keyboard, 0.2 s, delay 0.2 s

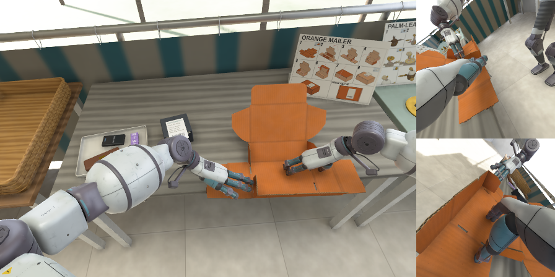R 336 788 466, -3 98 22, -100 -1 -5, 105, tips 19 -4 154, 27 121 155, 6 122 155. L -9 787 394, 2 100 0, -100 2 2, 35, tips 72 -128 92, 37 -177 120, 7 -189 126. Base. Camera 1590, -3 78 63, 100 4 0

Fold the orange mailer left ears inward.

R> z3 thumb 0 -1 0 L> d28 f8 w21 e6 middle -1 0 -1
